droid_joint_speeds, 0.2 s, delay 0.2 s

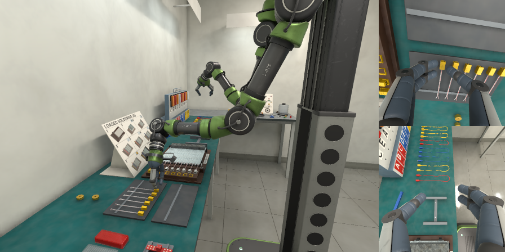R joints 35 9 128 0 -87 126, 446 -562 370, -1 -63 -78, -100 -7 7, 62, tips 0 -40 146, 12 39 146, -12 39 147. L joints -11 16 69 -39 -94 -76, 547 198 47, 0 0 -100, -3 100 0, 16, tips 0 17 145, 12 -16 147, -12 -16 146. Torso joints 749. Base. Camera 258 905 481, 20 -95 -24, -98 -20 0

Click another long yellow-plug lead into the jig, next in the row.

[0.00, 0.00, 0.00, 0.00, 0.00, 0.00, 0.51, 0.000, 0.000, 0.000, 0.000, 0.000, 0.000, 0.000, 0.000, 0.000, 0.01, 0.06, -0.24, 0.00, 0.16, 0.07, 0.88, 0.000, 0.000, 0.000, 0.000, 0.000, 0.000, 0.000, 0.000, 0.000, 0.000, 0.000, 0.000, 0.00]
